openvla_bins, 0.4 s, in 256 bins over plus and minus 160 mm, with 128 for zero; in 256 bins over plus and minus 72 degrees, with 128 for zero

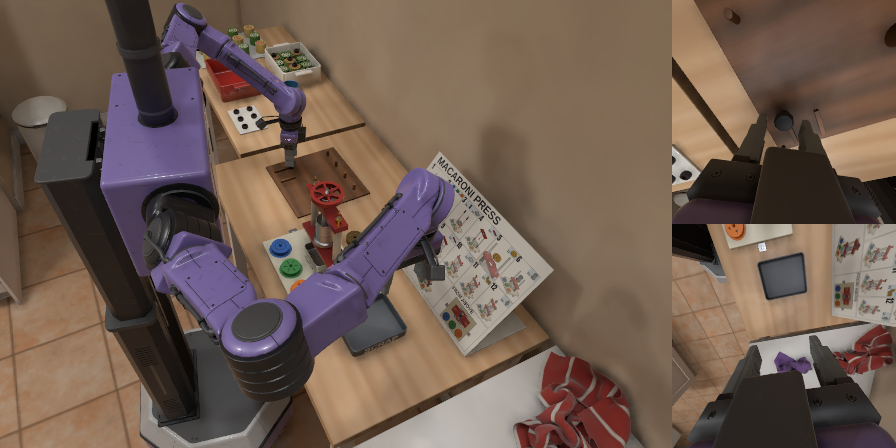R 122 100 888, -5 67 74, 90 -29 33, 70. L -143 -213 1531, -5 67 74, -8 74 -67, 46. Base. Camera 1825, 5 -67 -74

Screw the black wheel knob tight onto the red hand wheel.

128 128 128 128 128 128 189 128 134 133 128 128 128 125 128 128 128
